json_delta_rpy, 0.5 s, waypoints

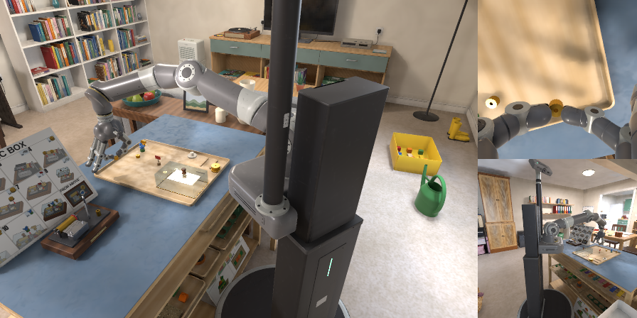R 684 417 867, 1 0 -100, -22 98 0, 10, tips 0 -19 158, 30 103 174, 0 14 160, -30 102 174. Base. Camera -539 561 1566, 72 -45 -54, -53 -85 0

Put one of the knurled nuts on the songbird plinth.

{"arm": {"position": {"x": -61.4, "y": 3.3, "z": 33.4}, "rotation": {"roll": 4.3, "pitch": -10.4, "yaw": 14.9}, "grip": 0.00, "thumb": {"thumb_x": 0.0, "thumb_y": 5.8, "thumb_z": -3.1}, "index": {"index_x": 0.0, "index_y": 5.0, "index_z": -3.0}, "middle": {"middle_x": 0.0, "middle_y": -8.0, "middle_z": -4.1}, "ring": {"ring_x": 0.0, "ring_y": 5.1, "ring_z": -3.0}}, "base": {"forward": 0.1, "left": 0.0, "turn_left": 0.0}}
